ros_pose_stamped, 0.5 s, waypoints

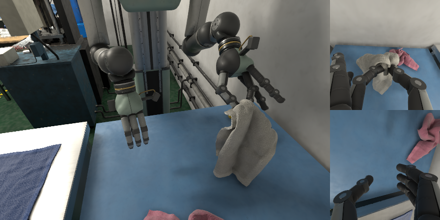R 525 -126 981, 37 6 -93, 92 14 37, 50, tips 0 -35 145, 23 32 146, 0 33 147, -23 33 146. L 602 150 1123, 81 -9 -59, -8 -100 5, 3, tips 0 15 144, 23 -89 140, 0 -6 146, -23 -77 145. Base. Camera 904 -99 1378, -77 14 -62, 19 98 -2
right_pose: {position: {x: 0.5249, y: -0.1262, z: 0.9813}, orientation: {x: 0.638, y: 0.746, z: 0.145, w: 0.121}}
right_gripper: {position: 0.0496}
right_thumb: {thumb_x: 0.0000, thumb_y: -0.0345, thumb_z: 0.1453}
right_index: {index_x: 0.0230, index_y: 0.0323, index_z: 0.1463}
right_middle: {middle_x: 0.0000, middle_y: 0.0328, middle_z: 0.1466}
right_ring: {ring_x: -0.0230, ring_y: 0.0333, ring_z: 0.1464}
left_pose: {position: {x: 0.6023, y: 0.1498, z: 1.1231}, orientation: {x: 0.890, y: -0.024, z: 0.453, w: 0.041}}
left_gripper: {position: 0.0029}
left_thumb: {thumb_x: 0.0000, thumb_y: 0.0148, thumb_z: 0.1445}
left_index: {index_x: 0.0230, index_y: -0.0886, index_z: 0.1403}
left_middle: {middle_x: 0.0000, middle_y: -0.0058, middle_z: 0.1465}
left_ring: {ring_x: -0.0230, ring_y: -0.0774, ring_z: 0.1450}
base: {forward: 0.0000, left: 0.0000, turn_left: 0.000}

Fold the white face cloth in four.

right_pose: {position: {x: 0.5248, y: -0.1261, z: 0.9814}, orientation: {x: 0.638, y: 0.746, z: 0.145, w: 0.122}}
right_gripper: {position: 0.0500}
right_thumb: {thumb_x: 0.0000, thumb_y: -0.0350, thumb_z: 0.1450}
right_index: {index_x: 0.0230, index_y: 0.0330, index_z: 0.1462}
right_middle: {middle_x: 0.0000, middle_y: 0.0330, middle_z: 0.1464}
right_ring: {ring_x: -0.0230, ring_y: 0.0334, ring_z: 0.1463}
left_pose: {position: {x: 0.5859, y: 0.1258, z: 1.1862}, orientation: {x: 0.860, y: -0.044, z: 0.506, w: 0.060}}
left_gripper: {position: 0.0000}
left_thumb: {thumb_x: 0.0000, thumb_y: -0.0090, thumb_z: 0.1323}
left_index: {index_x: 0.0230, index_y: -0.0884, index_z: 0.1401}
left_middle: {middle_x: 0.0000, middle_y: 0.0292, middle_z: 0.1224}
left_ring: {ring_x: -0.0230, ring_y: -0.0783, ring_z: 0.1446}
base: {forward: 0.0000, left: 0.0001, turn_left: 0.000}
